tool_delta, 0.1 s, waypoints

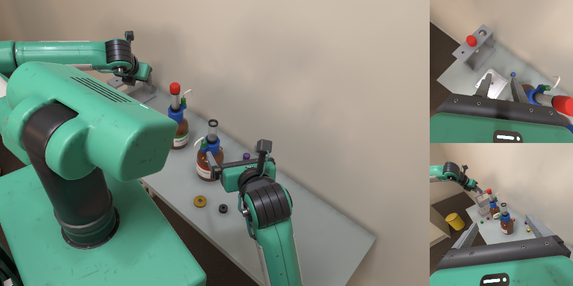R 84 632 562, -23 34 91, 97 0 25, 110. L -202 738 966, 15 82 55, 97 -1 -25, 44. Base. Camera 1768, 4 73 68, 100 -6 0

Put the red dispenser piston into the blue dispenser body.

R505500491501500501500 L541422556513522485500 B500500500
